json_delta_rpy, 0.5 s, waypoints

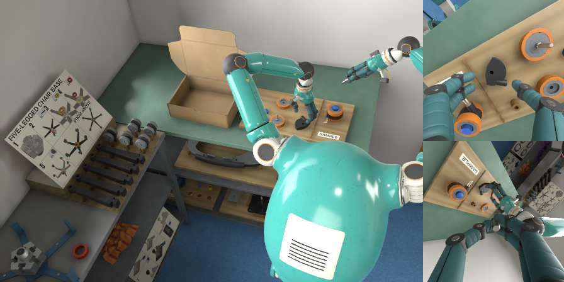R 477 80 289, -16 72 -68, -72 39 58, 1, tips 0 -10 145, 12 9 147, -12 8 147. L 418 246 89, -1 0 -100, 42 91 -1, 64, tips 0 41 145, 12 -40 146, -12 -40 146. Base. Camera -856 -173 1431, 55 39 -74, 46 -88 -12

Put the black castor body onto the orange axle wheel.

{"right": {"position": {"x": -0.2, "y": -0.1, "z": -0.1}, "grip": 0.00, "thumb": {"thumb_x": 0.0, "thumb_y": 3.8, "thumb_z": -1.6}, "index": {"index_x": 0.0, "index_y": -2.6, "index_z": -0.9}, "middle": {"middle_x": 0.0, "middle_y": -3.6, "middle_z": -1.4}}, "left": {"position": {"x": 3.2, "y": -5.8, "z": -12.4}, "rotation": {"roll": -0.2, "pitch": -0.4, "yaw": 0.7}, "grip": 0.50, "thumb": {"thumb_x": 0.0, "thumb_y": 0.6, "thumb_z": 0.4}, "index": {"index_x": 0.0, "index_y": -0.5, "index_z": 0.1}, "middle": {"middle_x": 0.0, "middle_y": -0.5, "middle_z": 0.1}}}
